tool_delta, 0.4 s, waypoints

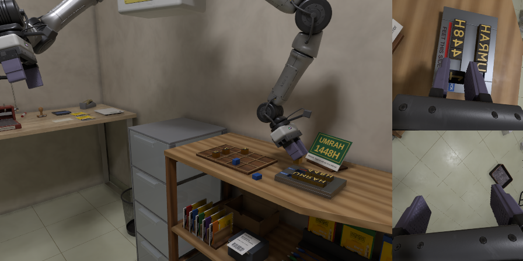R -441 57 733, 29 94 -19, 15 -24 -96, 94. L 343 317 879, 48 72 -50, -72 0 -69, 25. Camera 1260, 0 26 97, 100 0 0

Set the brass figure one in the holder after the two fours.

R500500500500500500500 L508499521501500499475
